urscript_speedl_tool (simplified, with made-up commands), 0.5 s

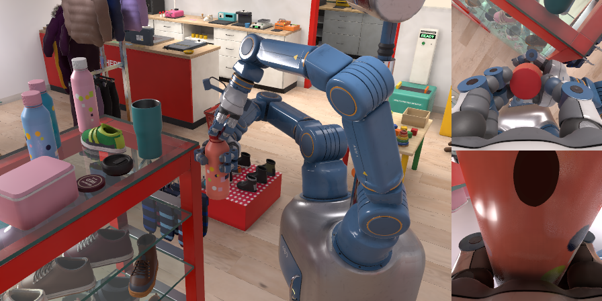R -30 526 985, -24 0 -97, 97 0 -24, 29, tips 0 -27 114, 15 25 115, -15 25 115. L -19 440 1012, -45 89 -6, -9 2 100, 34, tips 0 29 117, 16 -28 117, -14 -28 117. Camera 2033, 0 45 89, 100 0 0

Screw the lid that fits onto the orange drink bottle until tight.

right: speedl(in_tool([0.000, 0.000, 0.000, 0.00, 0.00, 0.00]), a=5)
right: rq_move(223)
right: set_thumb([0.000, 0.000, 0.000])
right: set_index([0.000, 0.000, 0.000])
right: set_middle([0.000, 0.000, 0.000])
left: speedl(in_tool([0.000, 0.000, 0.002, 0.00, 0.00, 0.00]), a=5)
left: rq_move(150)
left: set_thumb([0.000, 0.024, 0.001])
left: set_index([0.000, -0.024, 0.004])
left: set_middle([-0.002, -0.020, 0.002])
